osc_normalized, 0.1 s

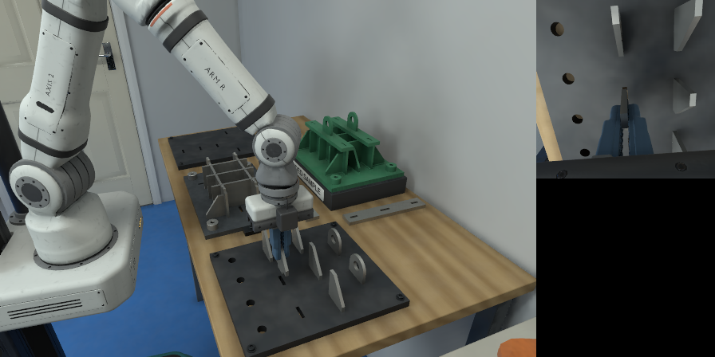R 463 -172 70, 0 -1 -100, 99 14 0, 6. Base. Camera 337 -709 527, 17 86 -48, 98 -22 -3

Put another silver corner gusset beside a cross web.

[-0.012, 0.067, 0.086, 0.000, 0.000, 0.000, 1.00, 0.000, 0.000, 0.000]
